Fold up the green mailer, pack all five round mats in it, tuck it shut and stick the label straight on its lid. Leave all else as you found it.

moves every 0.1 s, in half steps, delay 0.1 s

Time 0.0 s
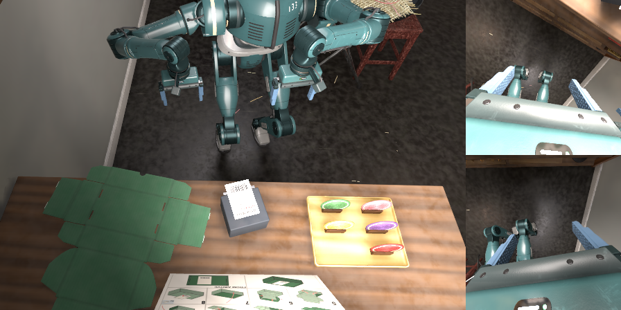C559 R467711424501600500403501478110e413689466 L553686407500600501403500478110e611650451

hold
R500496500 L500496500
R500488500e500488500 L500488500e500488500
R500478500e499474502 L500476500e500476500
R500466500e499464502 L500466500e500464500
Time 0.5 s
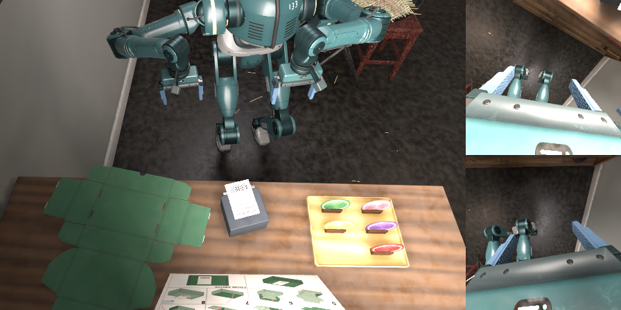C559 R467708424501600500403501478110e414686466 L553683407500600501402500478110e611647451

R500456500e502462496 L500456500e500458500
R500448500e503456495 L500448500e497452501
R500448500e502454496 L500450500e497454501
R500454500e500456500 L500456500e500458500
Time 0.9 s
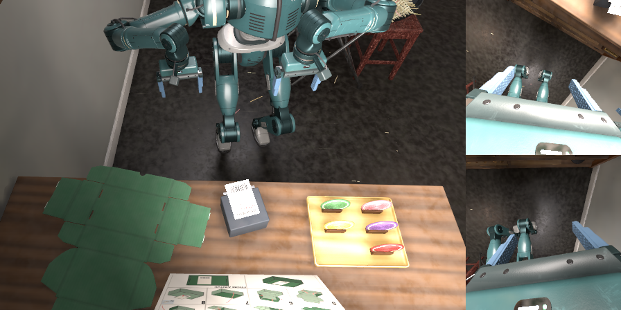C559 R467696424501600500403501477110e414677465 L553672407500600501402500478110e610638452

R500458500e500458500 L500458500e500458500
R500462500e500460500 L500462500e500460500
R500462500e500462500 L500462500e500462500
R500462500e500462500 L500462500e500462500
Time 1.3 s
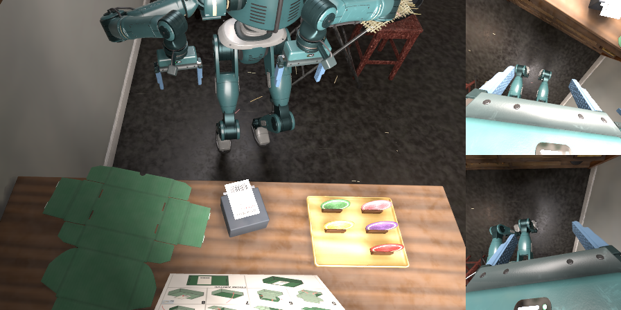C559 R467689424501600500403501477110e414668465 L553664407500600501402500478110e610629452

R500464500e500462500 L500462500e500462500
R500466500e500464500 L500464500e501464498
R500460500e500460500 L500460500e500460500
R500460500e500460500 L500462500e500460500
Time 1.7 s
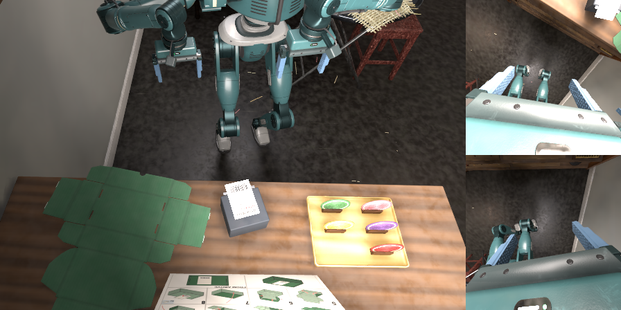C559 R467681424501600500403501477110e414660465 L553656407500600501402500478110e610621452

R500460500e500460500 L500460500e500460500
R500460500e500460500 L500460500e500460500
R500460500e500460500 L501460498e500460500
R500462500e500462500 L500462500e500462500
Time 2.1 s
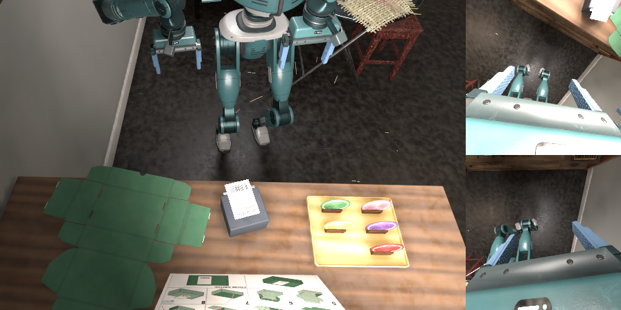C559 R467672424501600500403501477110e414651465 L553647407500600501402500478110e610612452

R500464500e500464500 L500464500e501464498
R500470500e498462504 L500470500e503464499
R500482500e497468505 L500482500e505474498
R500492500
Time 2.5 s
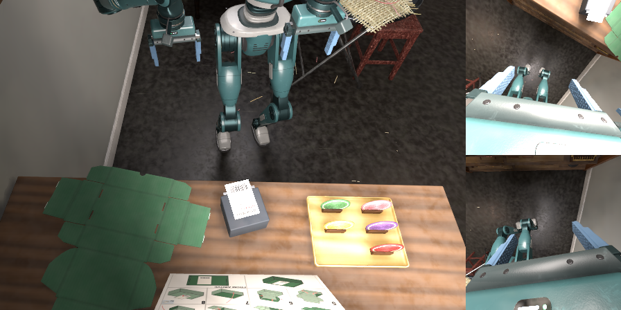C559 R467666424501600500403501477110e413644466 L553641407500600501403500478110e611605451

L500498500
R500500500
hold
hold
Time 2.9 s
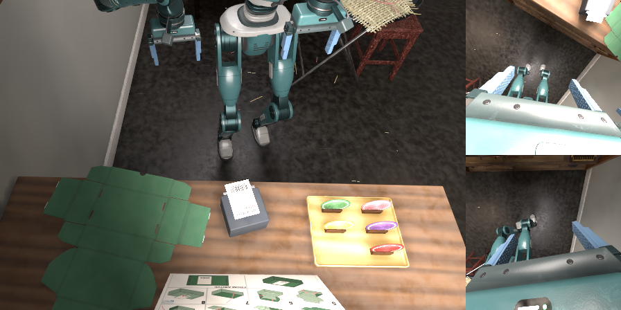C559 R467666424501600500403501478110e413644466 L553641407500600501403500478110e611605451

hold
L496502500501500503500
L487506505503498508500
L475510511507494514500
L465512514510492522500e508514497
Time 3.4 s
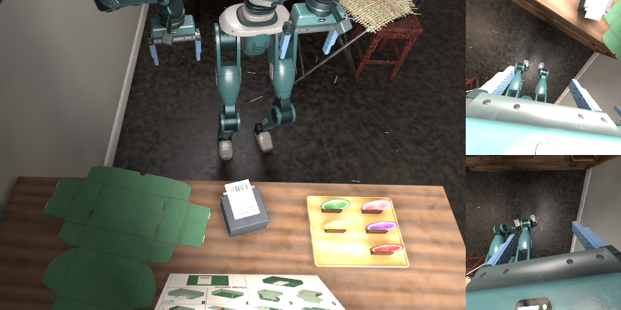C559 R467666424501600500403501477110e413644466 L551642408494600503403495476110e611606451

L452512522515490529500e509520495
L441510528521486536500e513528495
L431506534526480543500e518532495
L427496539533476548500e520540494
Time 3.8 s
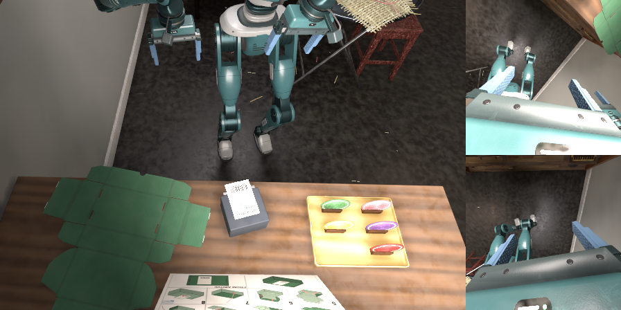C559 R467666424501600500403501477110e414644466 L538644414468593515410475463110e614612450

L423482541542472553500e520548494
L421464542551468557500e519554493
L426446541563464558500e523558498
L436426532574462559500e526562501
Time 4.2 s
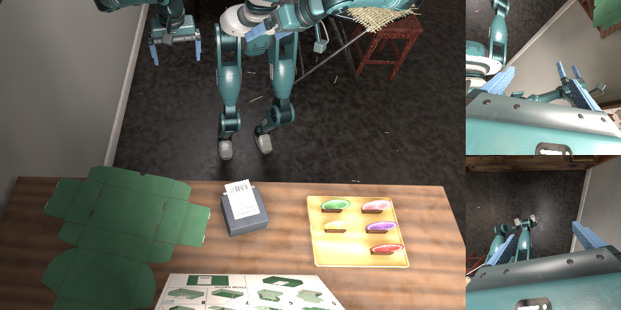C559 R467666424501600500403501477110e414644466 L522637423430563532436463432110e618622449

L451410519588462558500e523568502
L471398500599464557500e525572507
L494394480609466555500e527576513
L517396453620470554500e527578517
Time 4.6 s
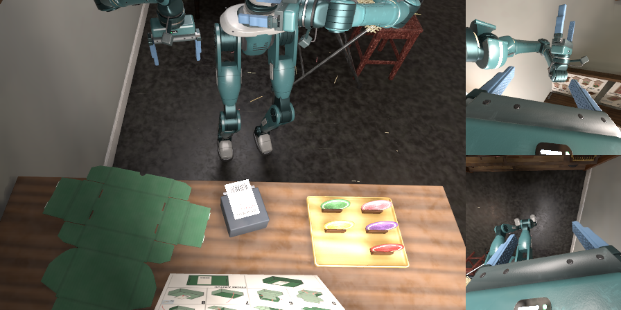C559 R467666424501600500403501477110e413644466 L515613422405495529470514406110e623637450

L542410429628476553500e526576521
L563436408637482553500
L580468394641490552500
L591506386645498554500
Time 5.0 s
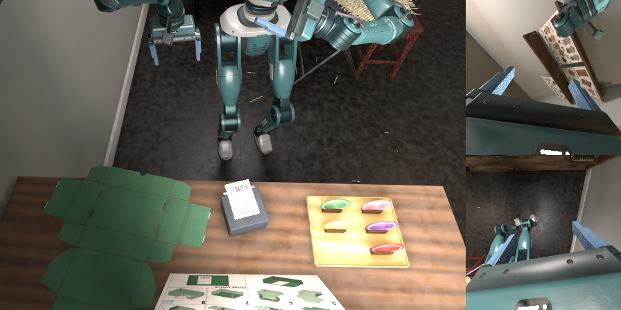C559 R467665424501600500403501477110e414644466 L527602405413452493464575444110e629653455

L593544387646506555500
L588584397646512557500
L577616419644514556500
L563640445639518556500
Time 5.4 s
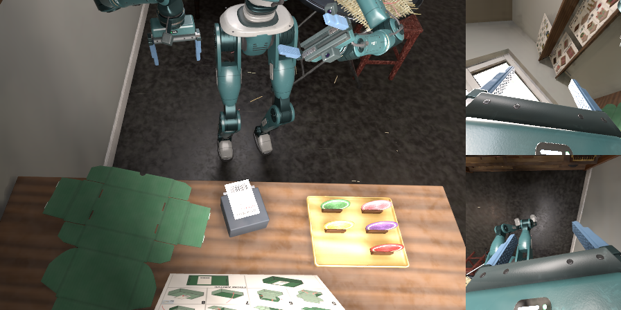C559 R467665424501600500403501477110e414644466 L547623382432461438429555544110e633669465

L550654473636518554500e514558555
L542662491628514547500
L540654499614506535500
L547644502603498526500
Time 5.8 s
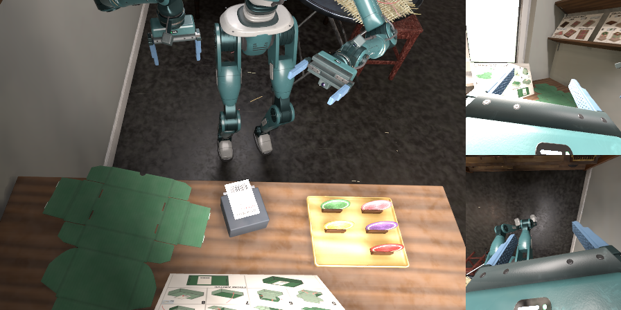C559 R467665424501600500403501477110e413643466 L557656381433504426427475564110e637679476

L551632508593494519500
L552620520586492514500e515510525
L549610532580492513500e511510523
L544598543575490510500e511508523
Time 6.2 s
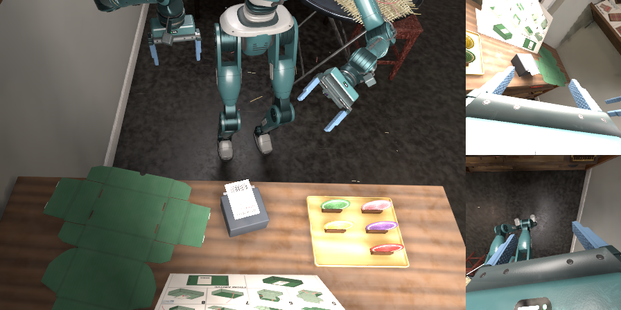C559 R467665424501600500403501477110e413644466 L567679385434537434430438535110e639682482

L539584549568490510500e510506520
L535570552562490509500e509506518
L532562550555492506500e508506515
L529550547548492505500e506504511
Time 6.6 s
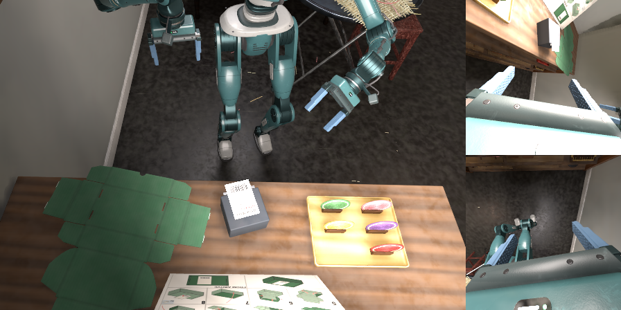C559 R467665424501600500403501477110e414644466 L575695396435560453433426498110e642684486

L524540544542494504500e506502511
L520530538534494503500e505502509
L514522531526496501500e503502508
L510516522520498500500
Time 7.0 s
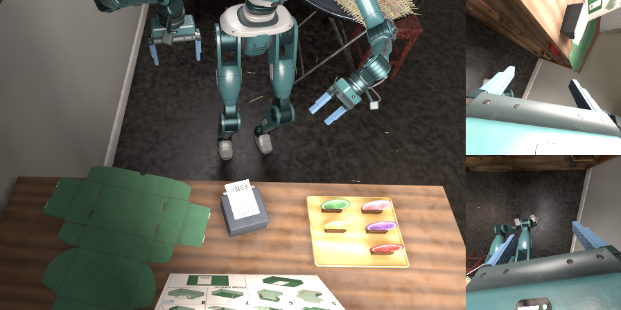C559 R467665424501600500403501477110e414644466 L579702404436569467435428475110e643684489

L507510514513498501500
L504504506
hold
hold
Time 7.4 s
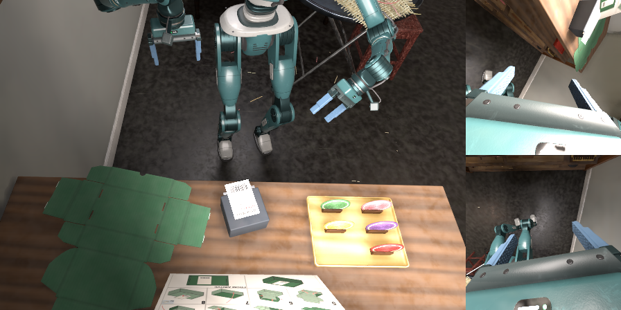C559 R467665424501600500403501477110e414644466 L580703406436570470436429470110e643684489

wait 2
R501498498501502498500
R502496496500506496500
R503492495500508491500
R503488493499512488500
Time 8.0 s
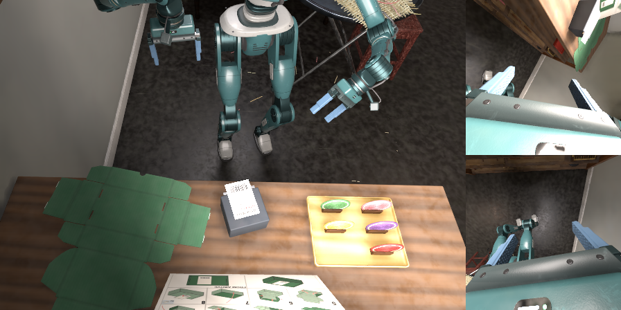C559 R468665424504600500402504481110e413643466 L580703406436570470436429471110e643684489

R505484489499516484500
R509482486500520480500e496496509
R512476484503526475500
R522474486505530469500
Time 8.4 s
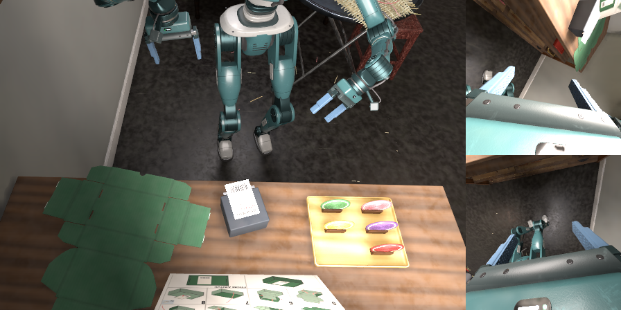C559 R470660420522598499402522499110e412642468 L580703406436570470436429471110e643684489

R534476494512530464500
R548484505522528462500
R560494517534526461500e504512497
R572500531545522461500e504518495
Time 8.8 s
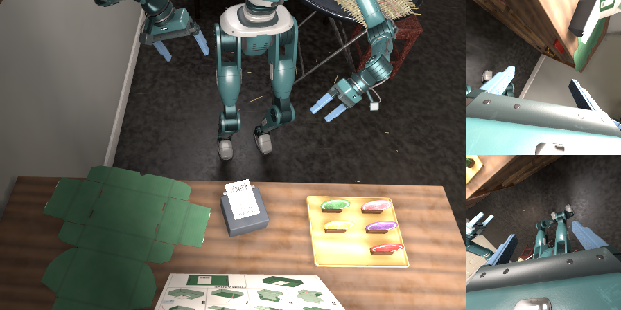C559 R479657422545589508412543521110e412642469 L580703406436570470436429471110e643684489

R579502548555520462500e508528493
R584498557563516463500e509534491
R585492564574514464500e511536492
R581480567583512468500e518542486
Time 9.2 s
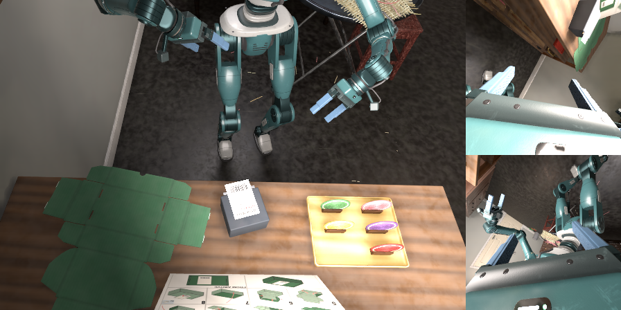C559 R497656433569562537430546554110e414649467 L580703406436570470436429470110e643684489

R575466566592508472500e519544487
R567454560601504477500e521546488
R559444549608500482500e522548490
R549436536614494487500e524550491
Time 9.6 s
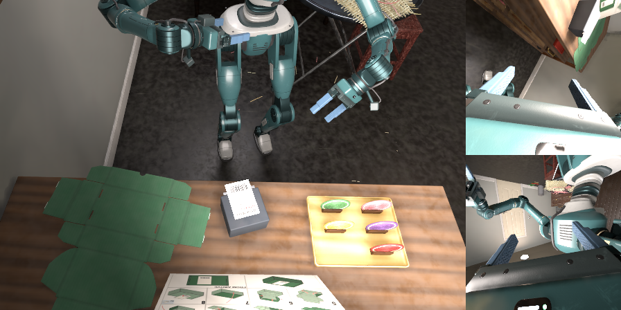C559 R511647446577511563437506577110e418659465 L580703406436570470436429471110e643684489

R540432519619486491500e526548492
R532434502624476494500e529550494
R527438484628468496500e532550497
R525450465631458499500e533552500
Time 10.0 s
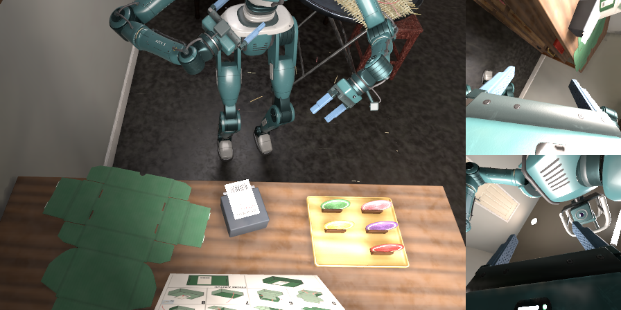C559 R519632447565449556425449542110e424670463 L580703406436570470436429471110e643684489

R525466447631446499500e535550501
R535486430634438501500
R558512414635434508500
R582538415620444518500
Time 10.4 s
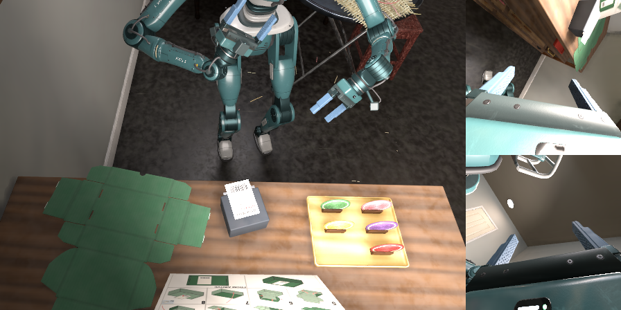C559 R527629432551415511429451449110e433680463 L580703406436570470436429471110e643684489

R593550429589464532500e529526496
R590554440562480542500e520516494
R578556446550490545500e515508492
R568560450543494544500e512502488
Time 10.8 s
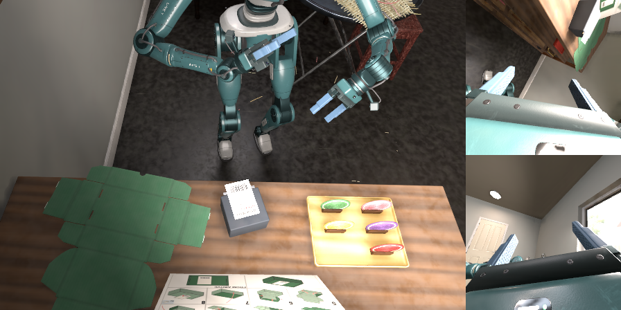C559 R548642417575438478455476414110e438684461 L580703406436570470436429471110e643684489

R560564453541498544500e512502488
R550570455541500544500e512502488
R537572458541502544500
R528574460542506542500
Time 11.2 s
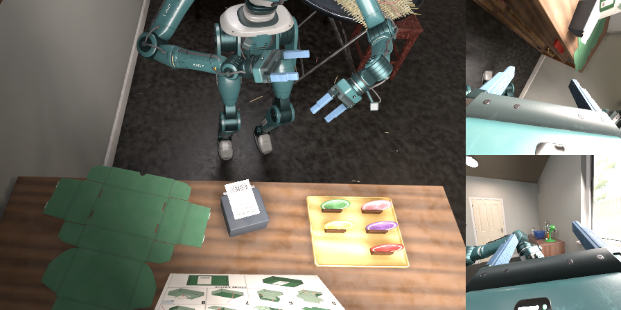C559 R558657408590473465461492408110e441685459 L580703406436570470436429471110e643684489

R520574467542508537500e515504492
R511574472543510536500e514502489
R501572474541512535500e513500486
R495570478539512534500e514502489
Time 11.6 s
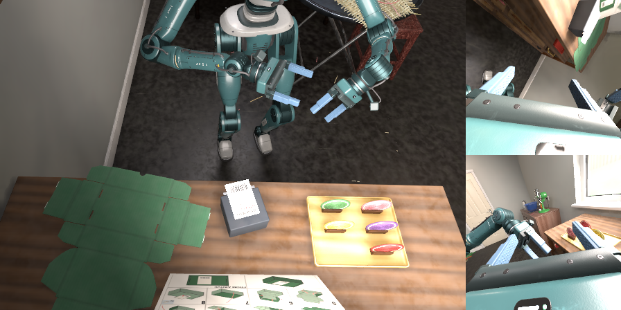C559 R561671402590504457456508410110e444686456 L580703406436570470436429471110e643684489

R488566483538514531500e514502489
R484564488537516530500
R477558492535518529500
R472552494533518529500
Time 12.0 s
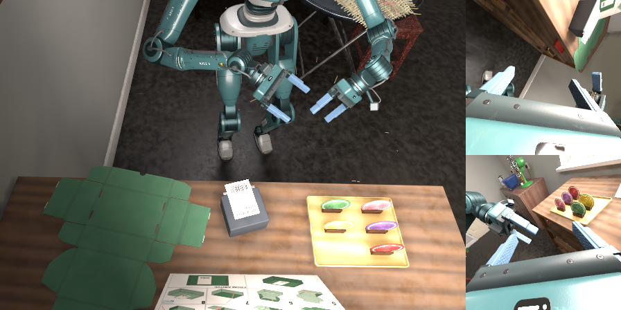C559 R558684400580536453444521420110e447686454 L580703406436570470436429471110e643684489

R470548497529518527500
R469544501528518524500
R468538503527518523500
R467532504523516522500e511502494
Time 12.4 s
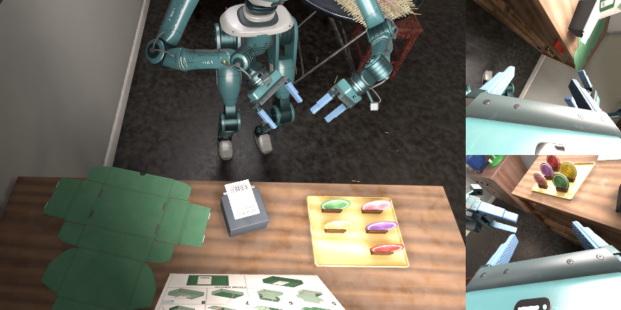C559 R551695400564562455428526435110e449686452 L580703406436570470436429471110e643684489

R467528504519516520500
R469524505518516519500
R471520506516516518500
R472516507515514516500
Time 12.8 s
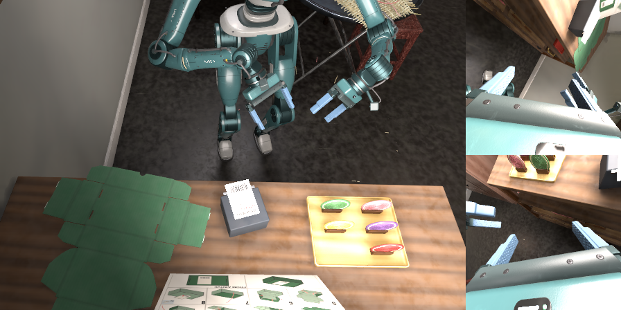C559 R545700401551575457419523446110e451686451 L580703406436570470436429471110e643684489

R475512506512512512500
R478510505510510511500e507504499
R482508505507508510500
R487506505506506507500
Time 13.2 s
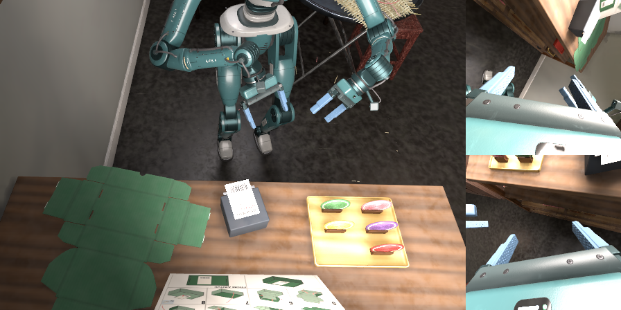C559 R540702402541582459414520454110e453686450 L580703406436570470436429471110e643684489

R489506504505506504500
R493502501503504504500
hold
R500500500
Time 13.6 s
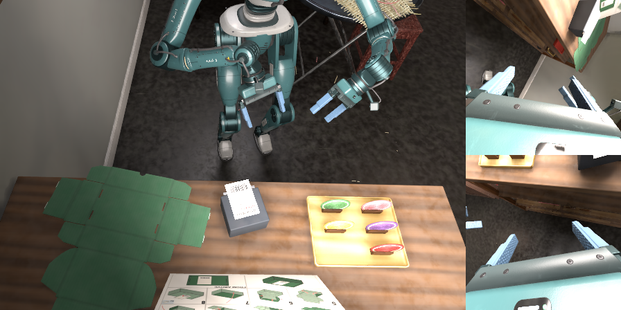C559 R538703402538584460412519457110e453686450 L580703406436570470436429471110e643684489

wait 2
B501500499
B505497495
B512491488
B521485479
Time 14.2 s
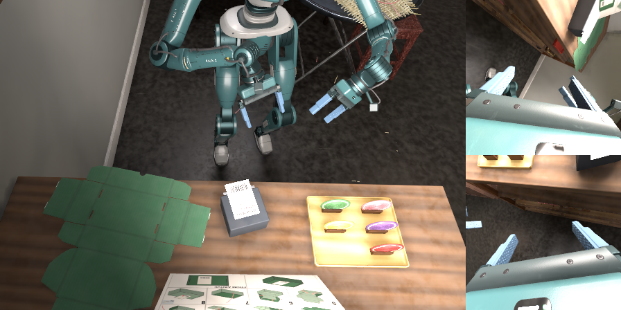C559 R534702399536584459411519459110e451686449 L576703402435570472436429472110e642684485

B529480470
B535475463
B541470457
B546466452
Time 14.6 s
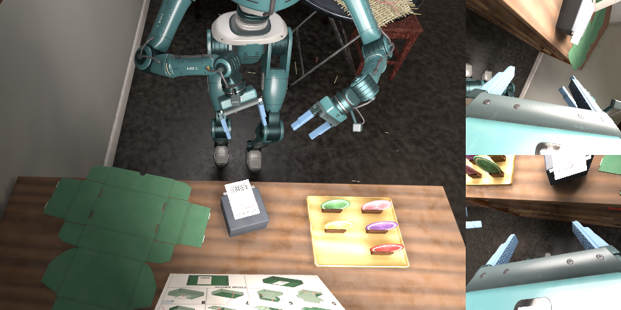C559 R516702385532584456407519468110e436686442 L557703383432570478433429479110e630684458

B549463448
B551462446
B552461445
B551462446
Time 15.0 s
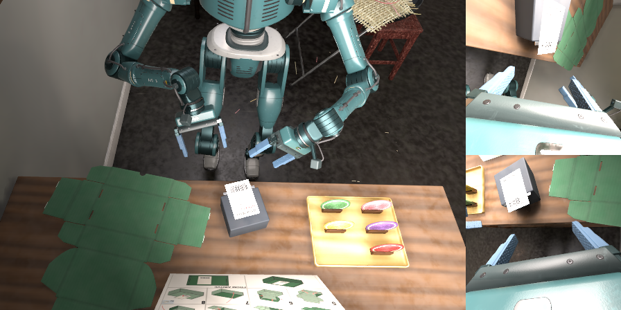C559 R482703365525584451403519483110e413686434 L522703357430570490430429490110e606684419

B550463447
B547466450
B543468454
B537472461
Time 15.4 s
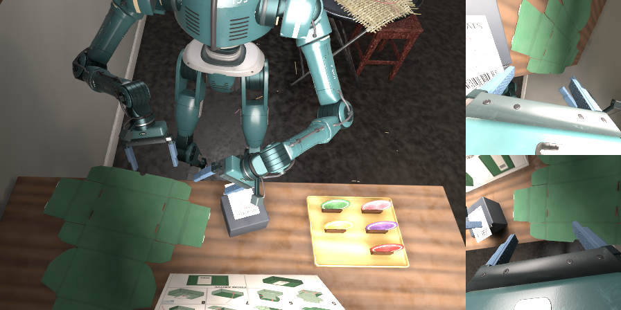C559 R444703351517584448402519499110e390686431 L483703336429570501430429501110e579684386

B532477467
B524483475
L502498501500500500500 B517489482
B508495491
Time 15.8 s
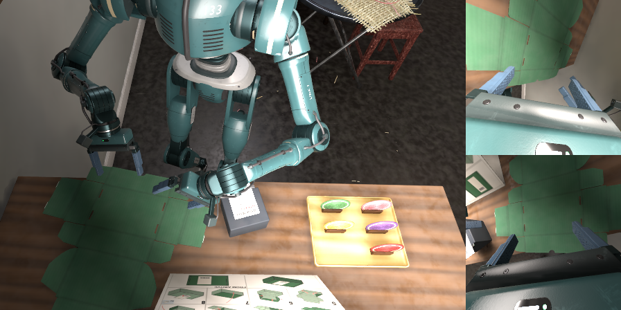C559 R428703347513584447402519506110e377686431 L466703330430571506430429506110e562684371

hold
L504500502
hold
hold
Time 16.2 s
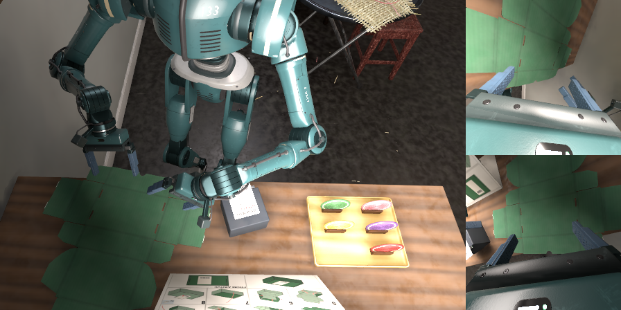C559 R428703347513584447402519506110e377686431 L466703330429571506430429506110e562684370

hold
L500500500
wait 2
R500524500500500500460 L500522500500500500460
R497546501500500500460 L498546499500500500460
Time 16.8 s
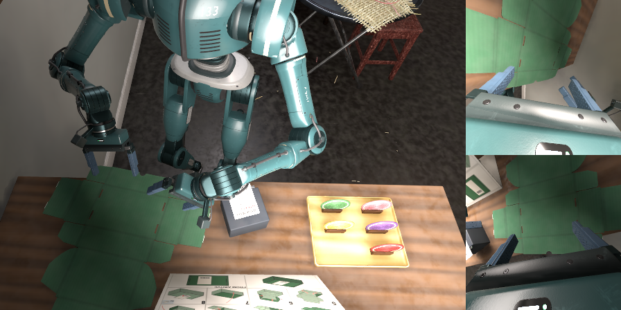C559 R428704347513584447402519506107e377686432 L466704330429571506430429506106e562685371

R497556501500500500460 L496558498500500500460
R497554501500500500460 L498556499500500500460
R499556502500500500460 L498554499500500500460
R497556501500500500460 L498554499500500500460
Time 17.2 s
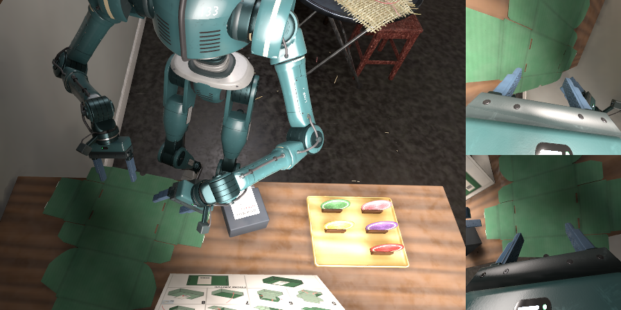C559 R427715347513584447402519506075e378689436 L465715330429570507430429506074e561688374

R497554501500500500460 L498554499500500500460
R499550502500500500460 L498552499500500500460
R500532500500500500460 L498532499498500499460
R500510500500500500460 L500510500498500499460
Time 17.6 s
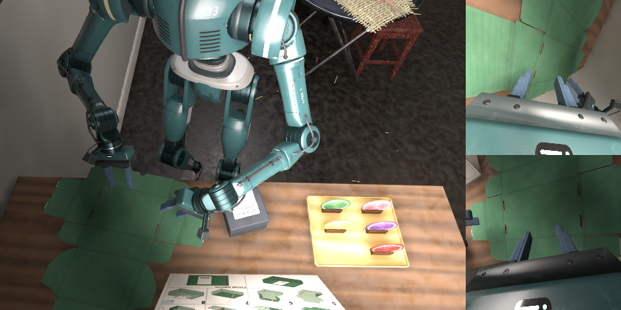C559 R427726347513584447402519507039e380691439 L465726330429570507430429506038e559691376

R500500500500500500465 L500500500500500500466
hold
hold
hold
